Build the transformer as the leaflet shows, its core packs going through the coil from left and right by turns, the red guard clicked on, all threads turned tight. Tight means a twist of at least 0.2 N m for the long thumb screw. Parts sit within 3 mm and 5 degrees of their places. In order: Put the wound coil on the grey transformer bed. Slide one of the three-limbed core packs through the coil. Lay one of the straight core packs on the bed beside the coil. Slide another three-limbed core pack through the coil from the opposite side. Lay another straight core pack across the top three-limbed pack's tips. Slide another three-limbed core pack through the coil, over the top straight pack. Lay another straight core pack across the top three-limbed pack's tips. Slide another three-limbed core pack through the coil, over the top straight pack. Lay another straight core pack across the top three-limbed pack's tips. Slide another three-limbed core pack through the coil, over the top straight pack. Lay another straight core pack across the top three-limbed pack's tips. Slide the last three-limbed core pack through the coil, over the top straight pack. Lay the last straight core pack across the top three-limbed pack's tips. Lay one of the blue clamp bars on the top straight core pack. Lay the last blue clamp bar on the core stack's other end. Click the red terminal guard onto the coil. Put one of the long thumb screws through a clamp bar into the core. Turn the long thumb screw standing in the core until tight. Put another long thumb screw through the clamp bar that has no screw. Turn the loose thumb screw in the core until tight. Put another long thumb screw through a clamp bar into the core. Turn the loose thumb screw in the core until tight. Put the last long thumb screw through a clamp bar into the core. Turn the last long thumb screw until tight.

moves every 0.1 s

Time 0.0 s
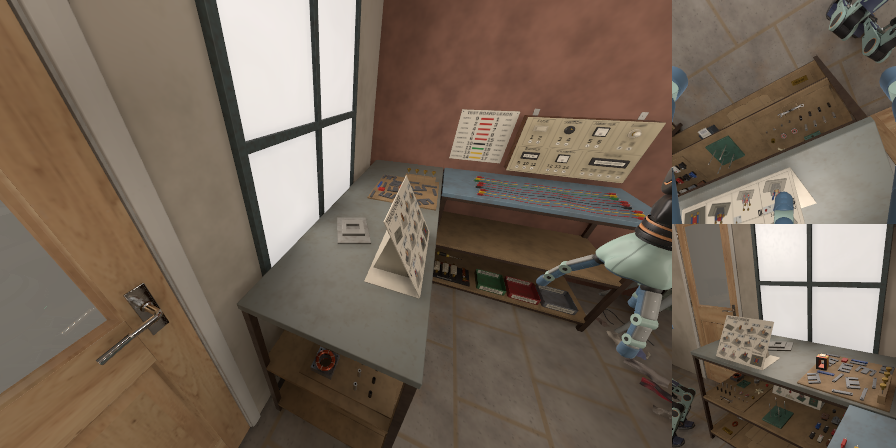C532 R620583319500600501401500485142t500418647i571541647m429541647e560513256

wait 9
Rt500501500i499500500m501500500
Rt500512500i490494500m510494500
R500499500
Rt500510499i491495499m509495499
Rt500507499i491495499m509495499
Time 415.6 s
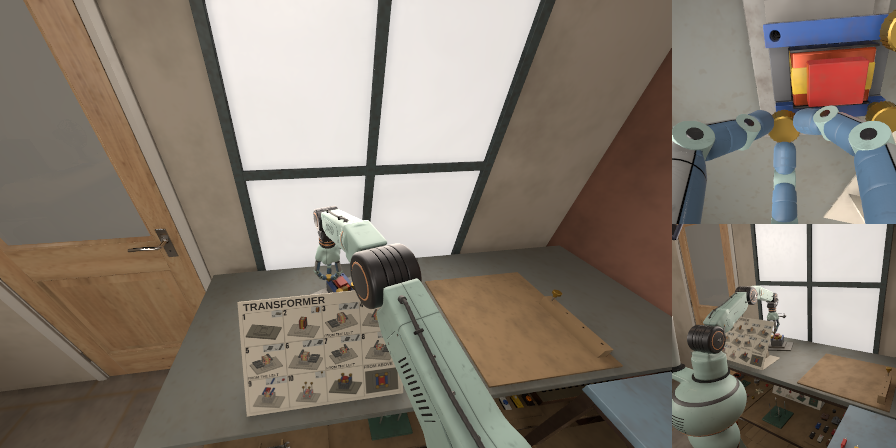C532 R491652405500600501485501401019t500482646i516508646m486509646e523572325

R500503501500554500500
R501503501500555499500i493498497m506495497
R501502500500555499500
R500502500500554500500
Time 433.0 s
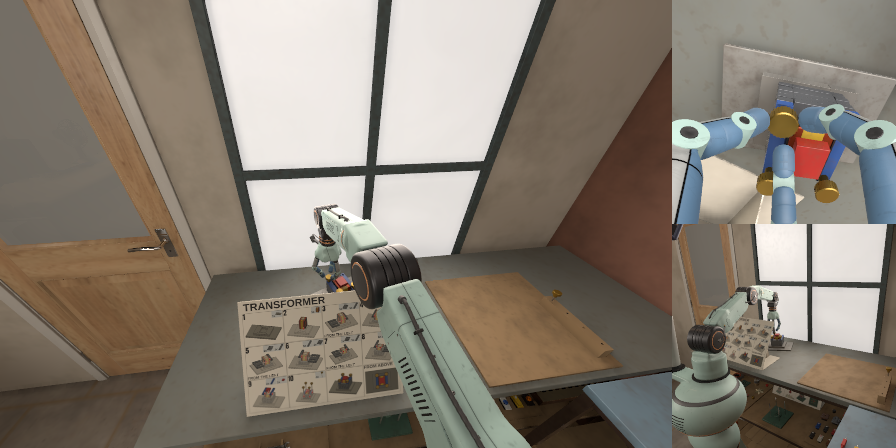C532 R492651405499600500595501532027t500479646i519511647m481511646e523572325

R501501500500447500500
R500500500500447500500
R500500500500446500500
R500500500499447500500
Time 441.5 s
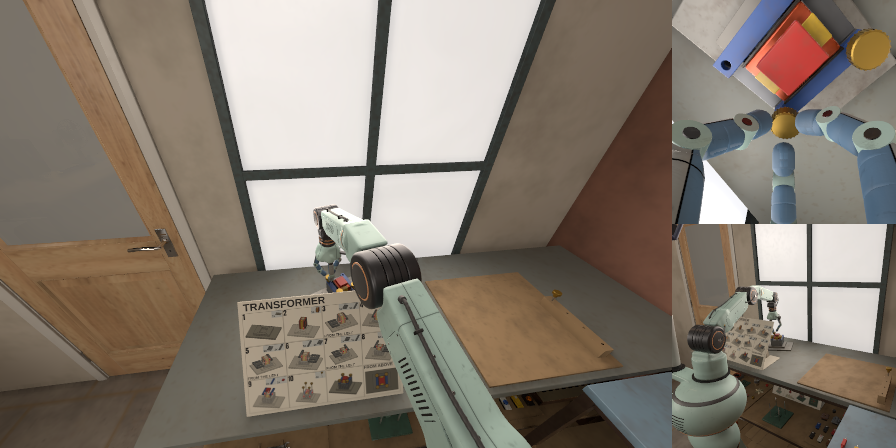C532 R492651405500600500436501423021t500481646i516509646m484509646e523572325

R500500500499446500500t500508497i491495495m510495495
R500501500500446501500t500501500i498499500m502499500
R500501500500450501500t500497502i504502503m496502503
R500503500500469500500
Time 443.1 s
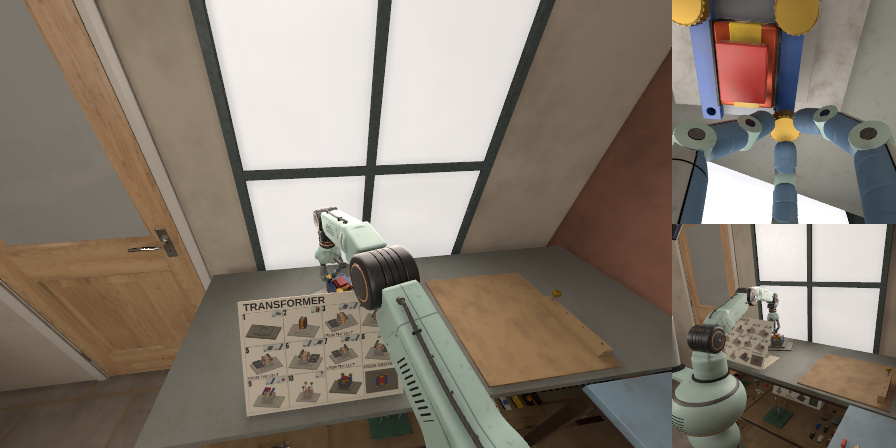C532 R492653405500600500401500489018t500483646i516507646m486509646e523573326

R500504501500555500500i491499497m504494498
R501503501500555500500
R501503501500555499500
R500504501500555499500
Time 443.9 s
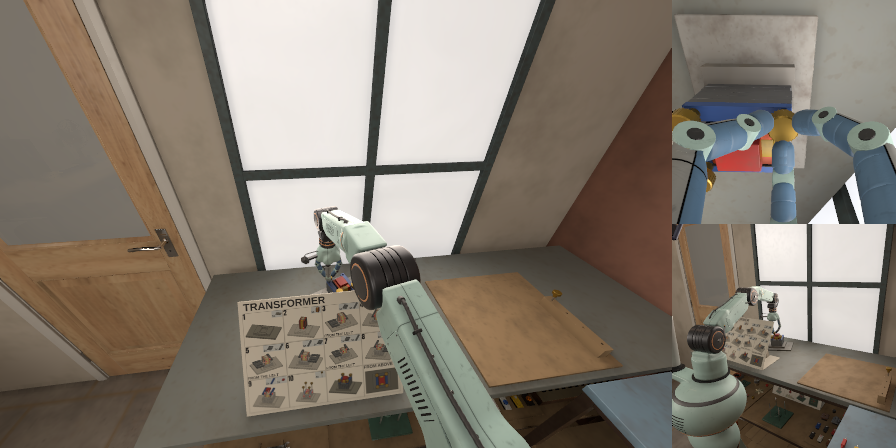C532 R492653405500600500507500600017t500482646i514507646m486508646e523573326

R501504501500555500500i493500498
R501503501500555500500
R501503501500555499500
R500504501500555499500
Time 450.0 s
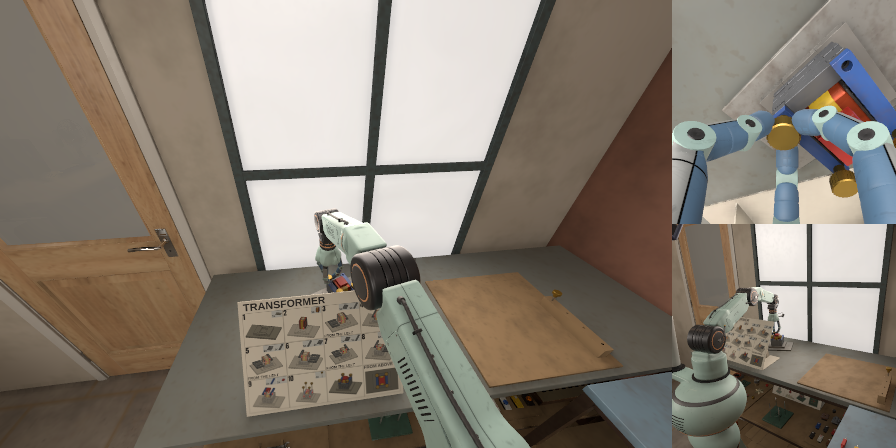C532 R492655405499600500573500432017t500483646i515507646m486511646e523573326

hold
Rt500522487i471489480m527479478
Rt500508497i489496495m509491495
Rt500499500i501500500m499500500
Rt500497500i502501500m498501500
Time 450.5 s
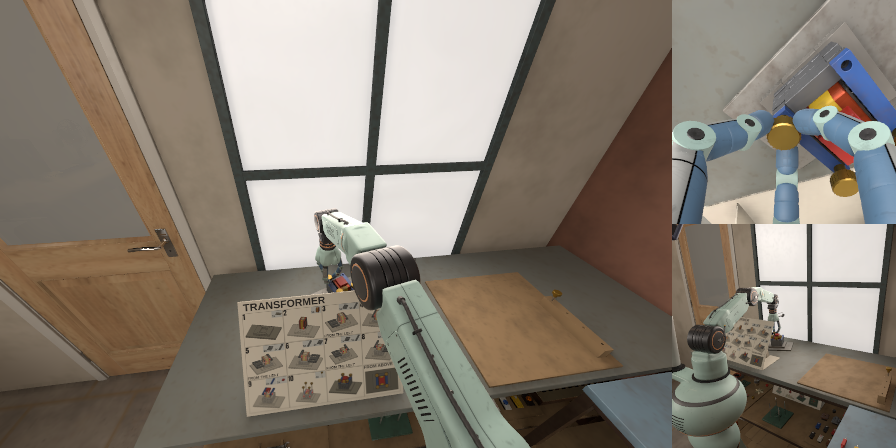C532 R492655405499600500573500432020t500482646i516508646m485512647e523573326

Rt500496500i503502500m497501500
hold
Rt500499500
hold
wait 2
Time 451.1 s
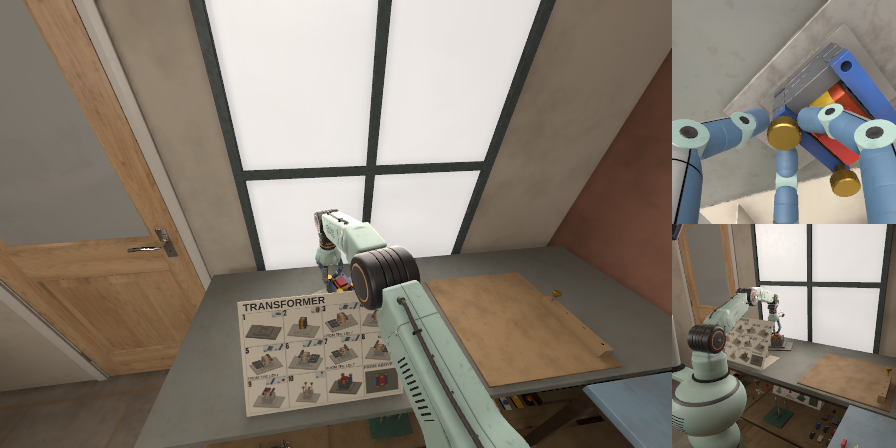C532 R492655405499600500573500431027t500479646i519510646m482513647e523573326

R500500499500498500500
R500500499500484500500
R500500500500470500500t500499500i501501500m498500500
R500500500500464500500m498499499
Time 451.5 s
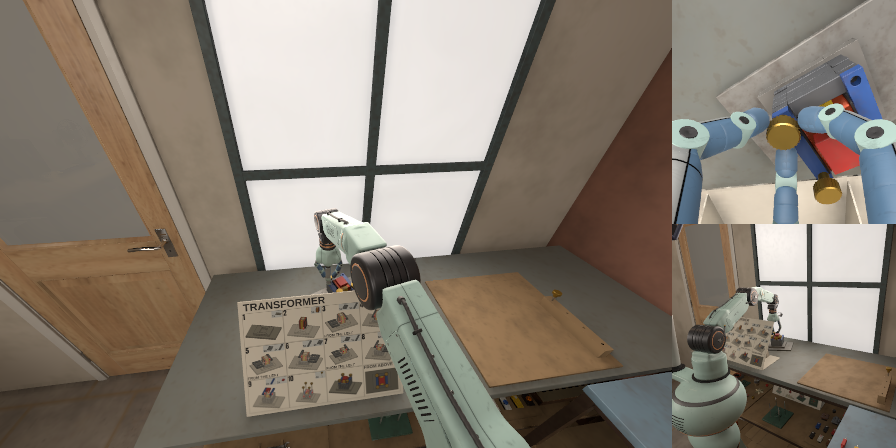C532 R492655405500600500587500450027t500479646i519510646m482513647e523573326

R500500500500463500500i501501500
R500500500500463500500t500499500
R500500500500466500500
R500498500500478500500i500501500
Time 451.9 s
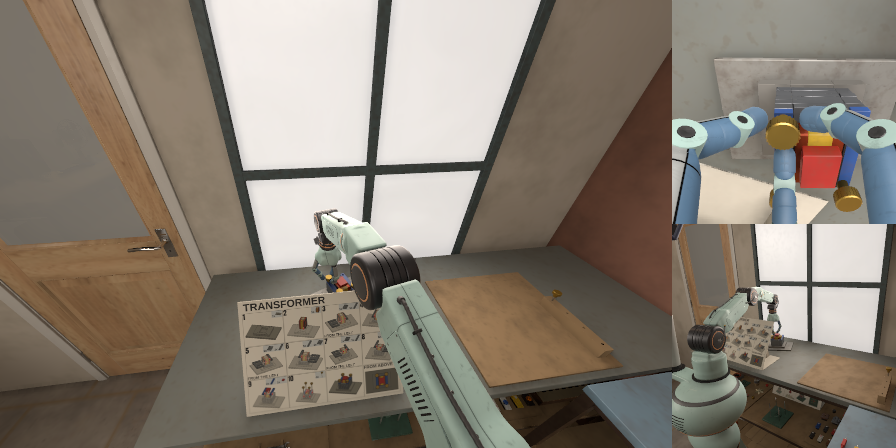C532 R492655405500600500600500507029t500477646i520511646m480512646e523573325

R500497500
R500499500
R500502500
R500503500
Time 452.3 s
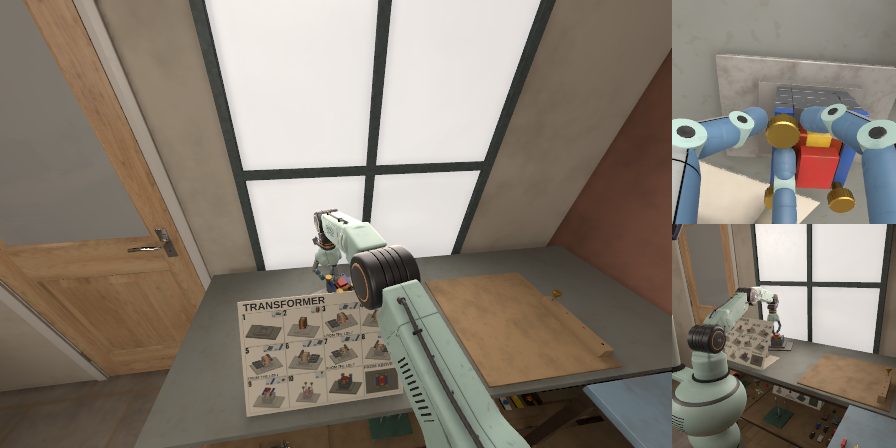C532 R492655405500600500600500510029t500477646i520511646m480512646e523573325

Rt500504500i496498500m503498500
hold
Rt500504500m503498500
Rt500499500i496498500m503498500
Rt500499500i496497500m504498500
Rt500506498i494496497m506496497
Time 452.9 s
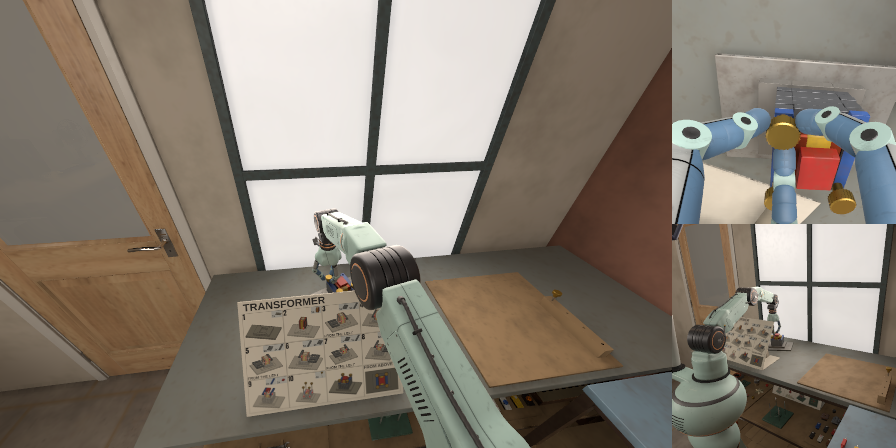C532 R492655405500600500600500510023t500480647i516510647m483510647e523573325

Rt500518492i480488487m520488488
R500500500t500527485i469482475m531482476
Rt500529482i466481471m534480472
Ri467481472
Rm532480473
hold
Rt500527483i467482473
hold
hold
R501498500
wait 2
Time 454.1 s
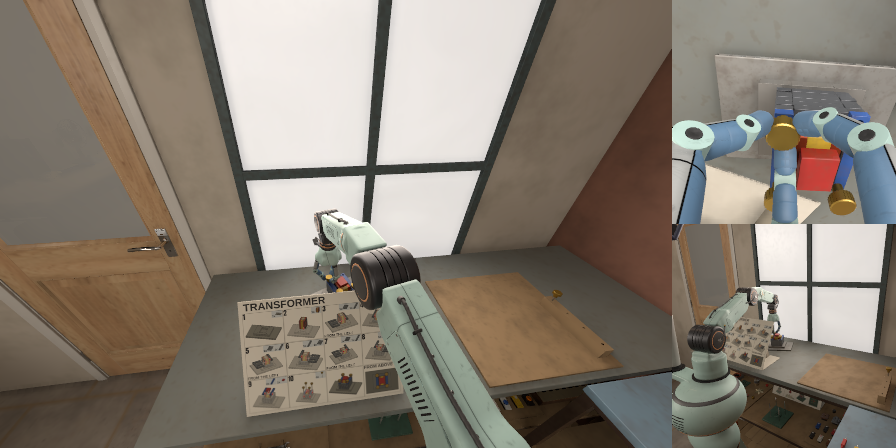C532 R492655405500600500600500510018t500483645i514508646m486510646e523573325

R501498500500506500500
R501498500500512500500
R501498500500513500500
R501498500500512500500
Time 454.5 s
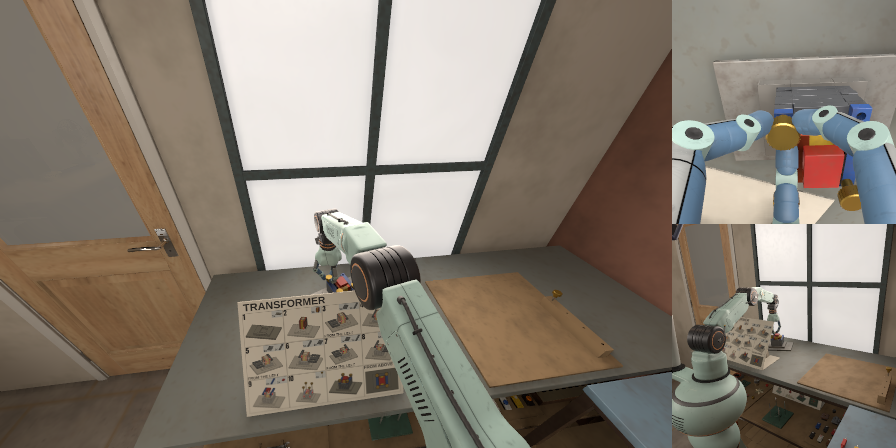C532 R492655405500600500600500499018t500483646i515507646m487511645e523573325

R501498500500511500500
R501498501500510500500i465485473m529478474
R501498501501508500500
R501498501501505500500i464487473m528477474
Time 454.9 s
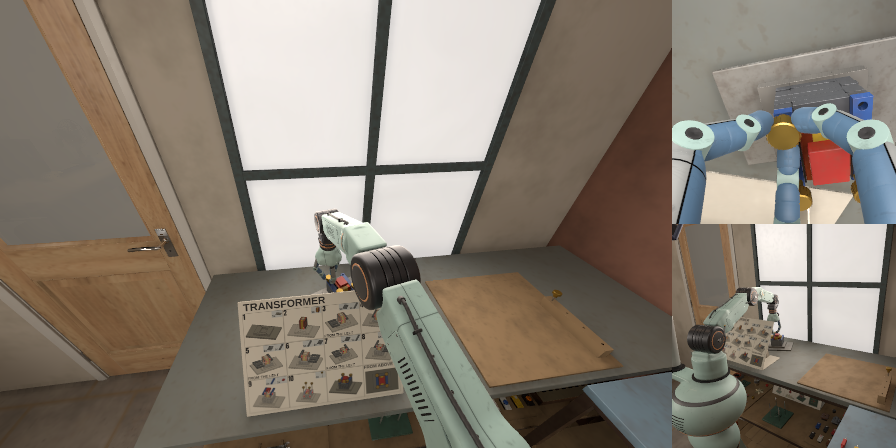C532 R492655404500600500599500483018t500483646i516506646m488511645e523573325

R501498501500504500500
R501498501500504500500
R501498501500504500500i463488473m528476474
R501498501500504500500
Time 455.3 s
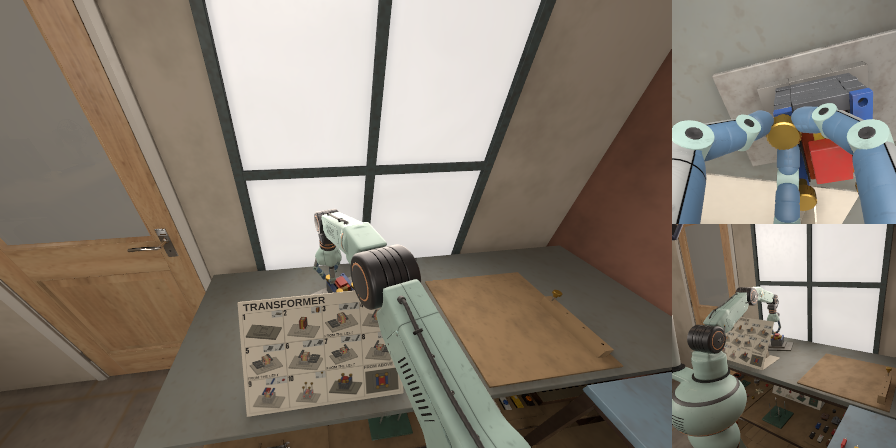C532 R492655404500600500598500479018t500483645i516506646m488511645e523573325

R501498501500504500500i462488472
R501498501500504500500
R501498501500504500500t501528483i463489473m528475474
R501498500501504500500
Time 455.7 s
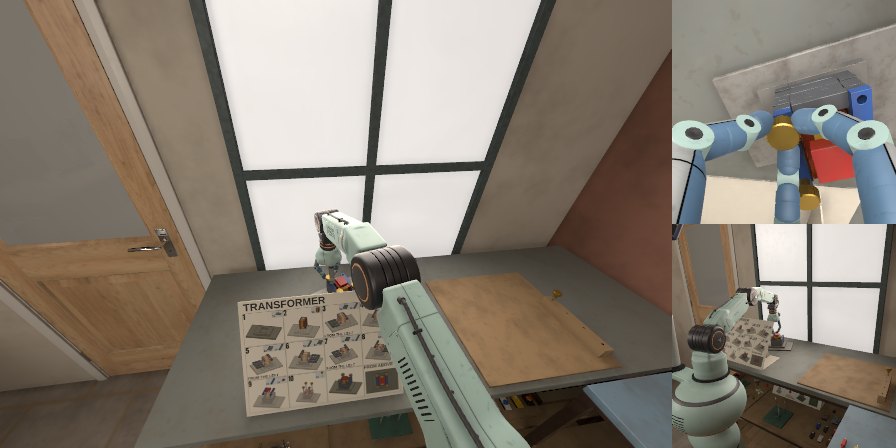C532 R492655405499600500597500474018t500483645i515506646m487512645e523573326

R501498500501504500500t501528483m527474474
R501498500500504500500
R501498500500507500500t501528482i462490472m527473473
R501498500500509500500
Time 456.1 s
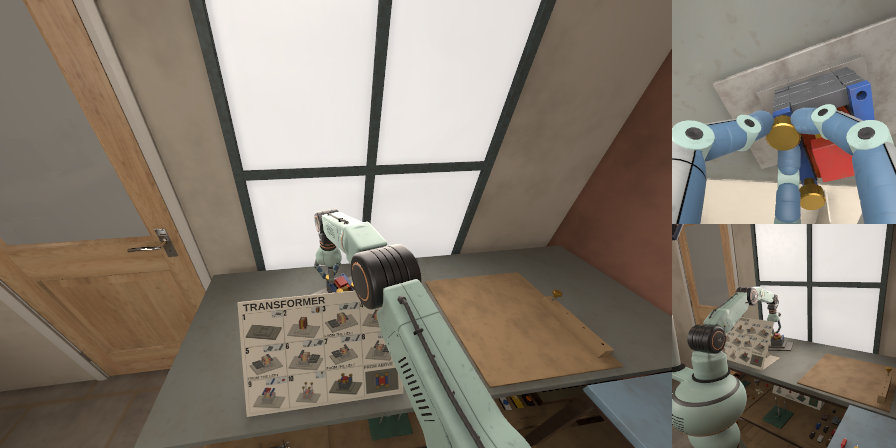C532 R492655404499600500594501467018t500483645i515506645m488512645e523572325

R501498500500508499500t501528482i462491472m526472473
R501498500500505499500
R501498500500504500500
R500500500500499500500t501527482i461492472m526471473
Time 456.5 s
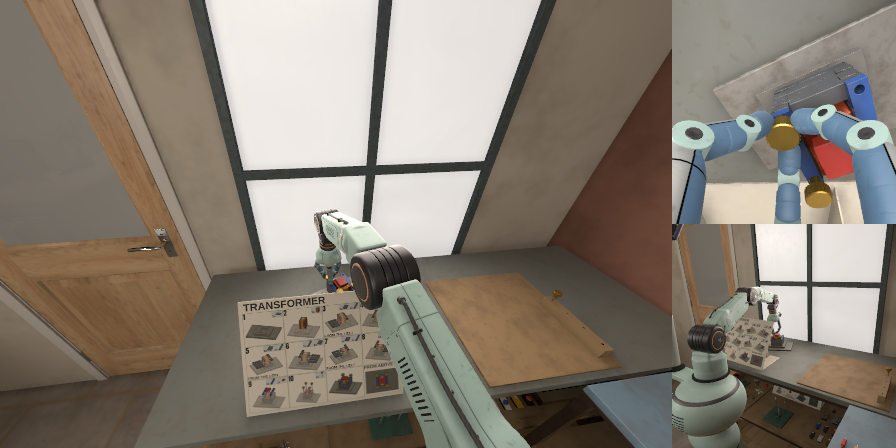C532 R492655404500600500592500461017t500483645i515506645m488512645e523573325

Rt501527482m525470473
Rt501527483i461493472
hold
R501499499
Rt501516492i478491487m519484487
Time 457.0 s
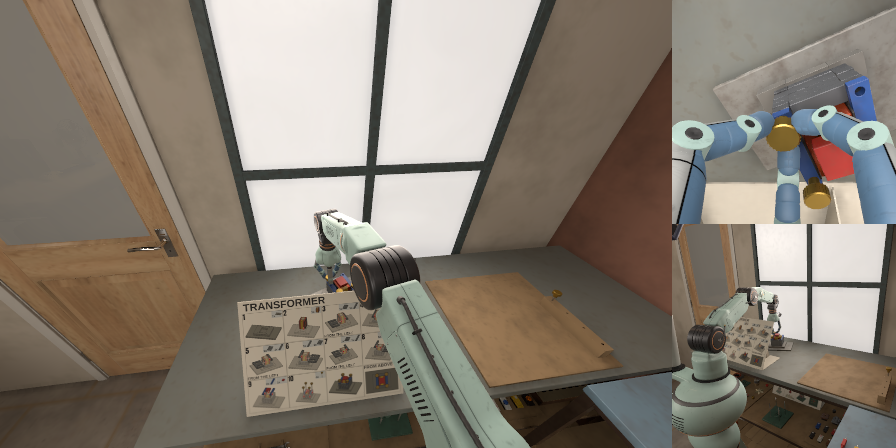C532 R492655405500600500593500463017t500483645i515506645m487512645e523573325

Rt500502499i497499499m502498499
Rt500498500i501501500m498501500
Rt500498500i501503500m497501500
R500500500
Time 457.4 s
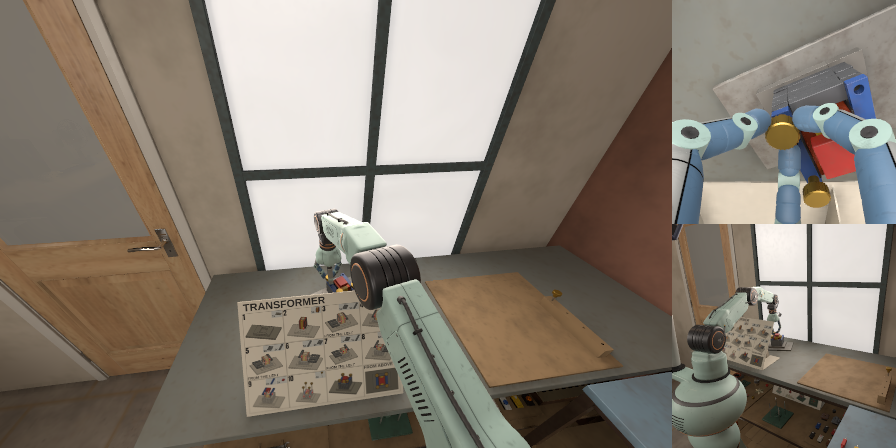C532 R492655404500600500593500462023t500480646i517507646m486513646e523573325

Rt500500499
R500499500
R500497500
R500494500
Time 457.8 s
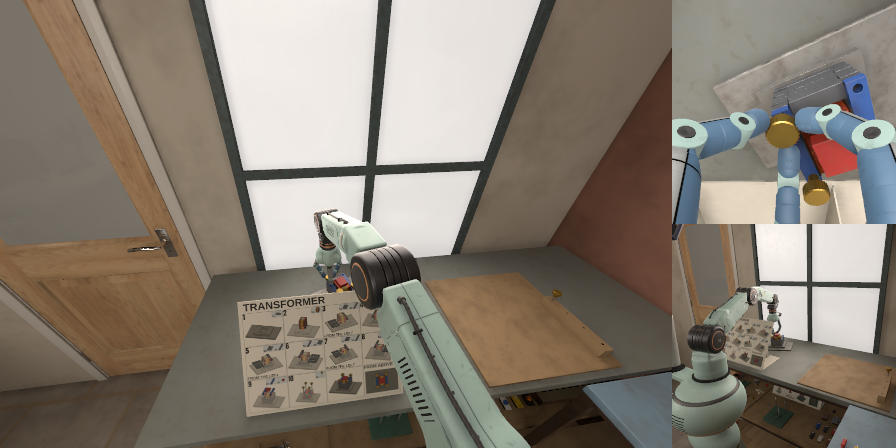C532 R492654404500600500592500462024t500479645i517508646m485513646e523573325

R500490500
R500487500
R500485500i502501500m498500500
R500488500t500499501i502502500m497499500
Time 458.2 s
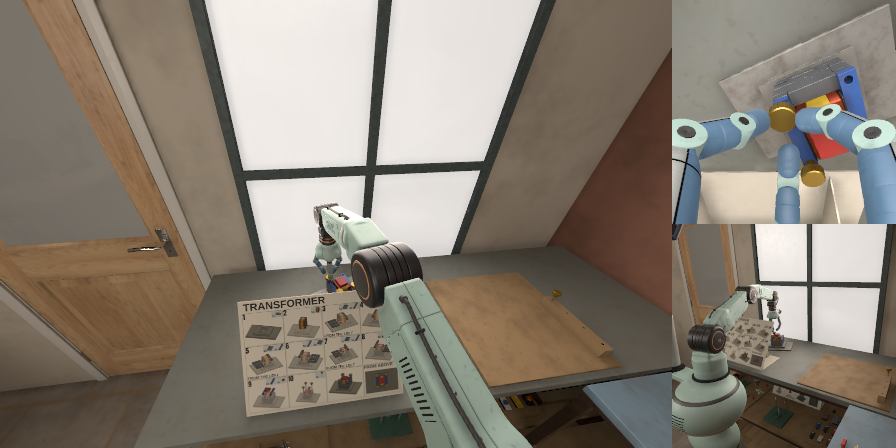C532 R492648405500600500592500462025t500480645i518509646m484513646e523571325

R500494500t500498502i502503501m496499501
Rm497499501
Rm498499501
Rt500499500
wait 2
R499500500
